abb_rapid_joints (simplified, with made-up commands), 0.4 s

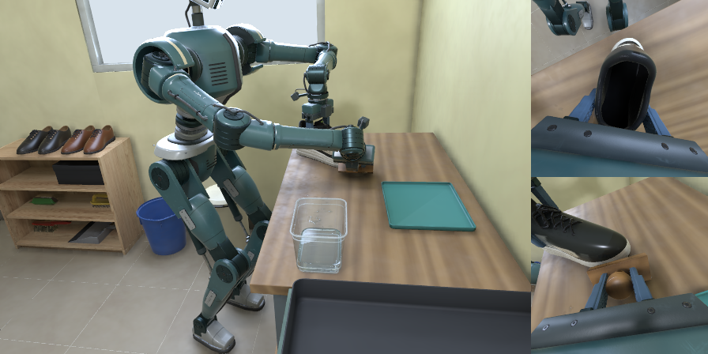R joints 67 18 -80 55 -56 64 -81, 541 14 47, -17 77 -61, 98 19 -3, 36. L joints 78 41 -89 118 -101 88 -120, 375 130 75, 0 1 -100, 31 95 0, 69. Torso joints 373. Base. Camera 853 -1054 517, -46 78 -42, 87 48 -7
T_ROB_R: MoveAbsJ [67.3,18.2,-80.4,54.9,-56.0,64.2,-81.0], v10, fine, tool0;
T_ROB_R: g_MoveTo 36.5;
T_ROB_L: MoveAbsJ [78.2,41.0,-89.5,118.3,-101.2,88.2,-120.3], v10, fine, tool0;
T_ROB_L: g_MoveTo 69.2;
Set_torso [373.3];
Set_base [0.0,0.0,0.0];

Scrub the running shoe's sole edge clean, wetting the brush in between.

T_ROB_R: MoveAbsJ [67.1,21.5,-82.2,61.8,-55.1,62.4,-79.4], v80, fine, tool0;
T_ROB_R: g_MoveTo 0.0;
T_ROB_L: MoveAbsJ [78.2,42.0,-89.8,119.1,-101.3,87.8,-123.8], v20, fine, tool0;
T_ROB_L: g_MoveTo 60.6;
Set_base [-0.1,0.0,0.0];
